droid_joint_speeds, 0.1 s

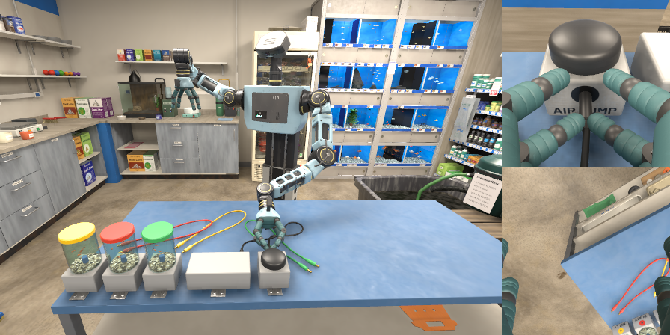R joints 8 110 21 118 -58 104 125, 329 -348 1283, 1 0 -100, 0 100 0, 112, tips 19 -66 131, 19 66 131, -19 66 131, -19 -66 131. L joints 32 19 -53 65 143 61 6, 647 251 920, 82 46 -35, 49 -87 0, 24, tips 19 20 131, 19 -20 131, -19 -9 126, -19 9 126. Torso joints 819. Base. Camera 1212 473 1411, -83 -43 -35, -47 88 1

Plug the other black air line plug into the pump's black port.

[-0.03, 0.03, 0.01, -0.01, 0.01, -0.02, -0.01, 0.00, 0.000, 0.000, 0.000, 0.000, 0.000, 0.000, 0.000, 0.000, 0.000, 0.000, 0.000, 0.000, -0.08, 0.04, 0.00, 0.17, 0.00, 0.09, -0.04, 0.79, 0.000, 0.000, 0.000, 0.000, 0.000, 0.000, 0.000, 0.000, 0.000, 0.000, 0.000, 0.000, 0.000, 0.000, 0.000, 0.00]
